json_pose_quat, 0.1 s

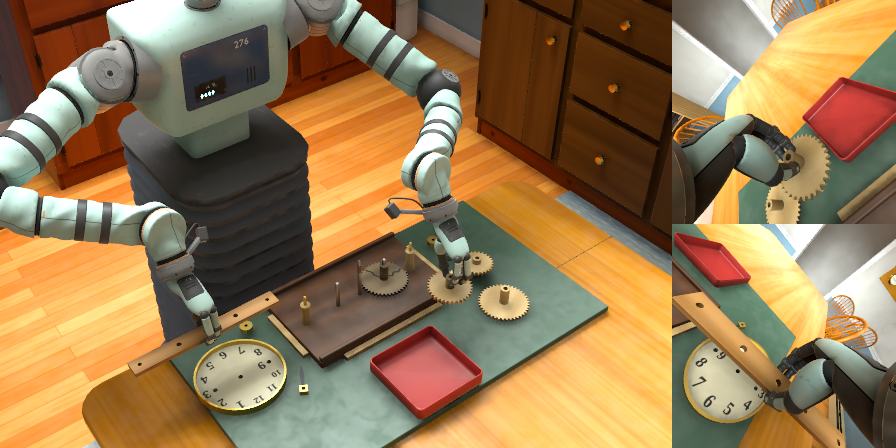R 413 -266 136, 0 0 -100, 100 0 0, 27, tips 13 19 104, 18 59 105, 4 59 105. L 579 156 149, -1 0 -100, -100 1 1, 10, tips 12 -28 103, 20 -51 105, 5 -50 105. Base. Camera 1453 -682 1264, -64 43 -63, 58 81 -3
{"right": {"position": [0.413, -0.266, 0.136], "rotation": [0.001, 0.708, 0.706, -0.001], "gripper": 0.027, "thumb": [0.013, 0.019, 0.104], "index": [0.018, 0.059, 0.105], "middle": [0.004, 0.059, 0.105]}, "left": {"position": [0.579, 0.156, 0.149], "rotation": [0.005, 0.705, -0.709, -0.003], "gripper": 0.010, "thumb": [0.012, -0.028, 0.103], "index": [0.020, -0.051, 0.105], "middle": [0.005, -0.050, 0.105]}, "base": [0.000, 0.000, 0.000]}

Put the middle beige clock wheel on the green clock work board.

{"right": {"gripper": 0.012, "thumb": [0.014, 0.038, 0.099], "index": [0.017, 0.047, 0.102], "middle": [0.004, 0.054, 0.103]}, "left": {"position": [0.611, 0.172, 0.121], "rotation": [0.002, 0.705, -0.709, 0.000], "gripper": 0.000, "thumb": [0.014, -0.040, 0.099], "index": [0.019, -0.043, 0.102], "middle": [0.005, -0.046, 0.103]}}
